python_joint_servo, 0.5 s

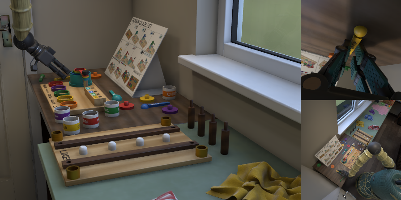R joints 137 -8 38 120 -119 -47 140, 686 102 32, 71 -3 -70, 4 100 0, 12. Torso joints 504. Base. Camera 89 -1734 497, 47 83 -30, 87 -50 0
arm.servo_j([2.392, -0.137, 0.665, 2.099, -2.085, -0.815, 2.450])
arm.gripper.move(0.012)
torso.move(0.504)
base.move(0.000, 0.000, 0.000)

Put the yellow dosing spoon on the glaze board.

arm.servo_j([2.464, -0.062, 0.644, 2.097, -1.922, -0.696, 2.260])
arm.gripper.move(0.008)
